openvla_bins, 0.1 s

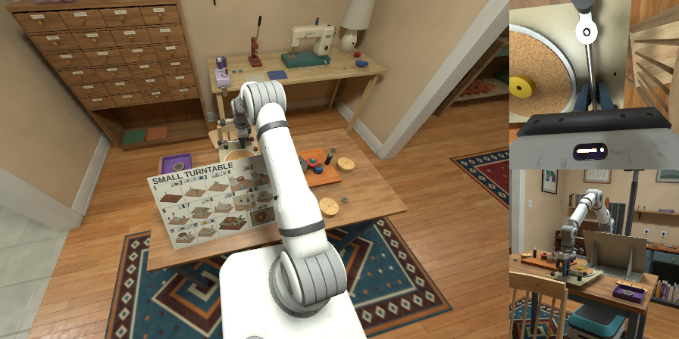R -63 -135 998, 0 62 78, -18 -77 61, 18. Base. Head -11 51. Camera 1546, 0 -62 -78

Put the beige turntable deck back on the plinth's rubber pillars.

128 126 126 127 128 128 21 128 128 128 128 128
